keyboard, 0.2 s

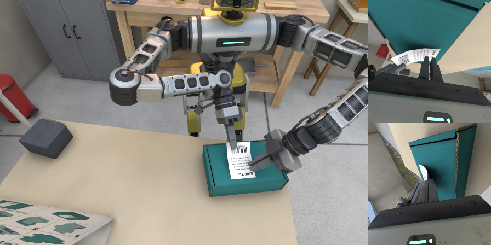R 153 560 386, 21 66 -72, -6 74 67, 0. L 205 568 315, -62 79 -4, 8 1 -100, 6. Base. Camera 681, -1 76 65, 100 1 0

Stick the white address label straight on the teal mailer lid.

R> a1 f15 w4 x1 L> a17 f15 z2
